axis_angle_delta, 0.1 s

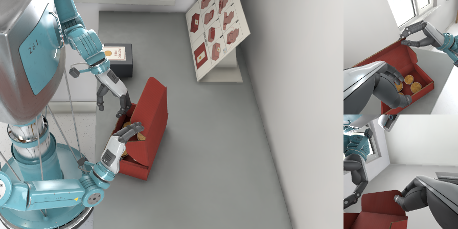R 435 -112 1022, 48 88 -3, 8 -1 100, 0, tips 25 53 119, 15 60 126, 2 53 126. L 329 -24 960, -8 -26 -96, -100 7 7, 41, tips 15 -19 124, 21 -75 125, 4 -75 125. Base. Camera 567 -756 1956, -4 61 -79, 97 20 11

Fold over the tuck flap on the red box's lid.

right position: 0.2 0.0 -0.8; rotation: -0.36 0.85 -0.38 1.2; thumb: -0.6 1.1 -0.6; index: 0.4 -2.3 -0.9; middle: 0.3 -1.1 -0.5
left position: 2.2 1.0 5.0; rotation: 0.08 1.00 -0.01 2.0; thumb: 0.0 0.0 0.0; index: 0.0 0.1 0.0; middle: 0.0 0.0 0.0
base: 0.0 0.0 0.0
